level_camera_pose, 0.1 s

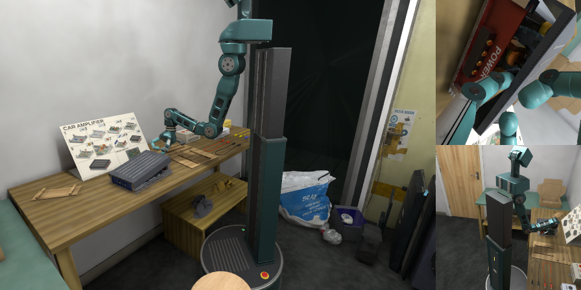R -331 493 1151, -40 66 -63, -35 -75 -56, 10, tips 0 0 153, 17 10 113, -17 10 112. Base. Camera 1422, 0 35 94, 100 0 0
R417623538460566437465425444010t500500500i500500500m500500500 B500500500

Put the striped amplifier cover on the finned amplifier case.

R418623538460567437465425444011t500502499m499500501
